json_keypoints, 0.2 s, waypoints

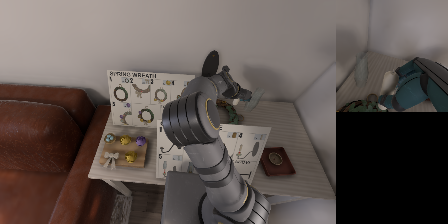R 513 -93 229, 50 -11 -86, -19 -98 1, 16, tips 13 22 105, 18 50 106, 4 51 105. Base. Camera 11 168 776, 57 7 -82, 12 -99 0
{"arm": {"points": [453.6, -80.8, 332.0, 516.9, -76.0, 228.6, 509.9, -110.9, 228.9], "thumb": [12.6, 22.4, 104.7], "index": [18.2, 49.8, 105.6], "middle": [3.8, 51.4, 105.0]}, "base": [0.0, 0.0, 0.000]}

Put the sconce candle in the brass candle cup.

{"arm": {"points": [445.5, -31.1, 361.1, 505.5, -27.0, 256.8, 503.7, -48.1, 257.0], "thumb": [14.3, 35.3, 101.6], "index": [17.3, 40.9, 102.6], "middle": [4.0, 47.6, 103.3]}, "base": [0.1, -0.1, 0.000]}
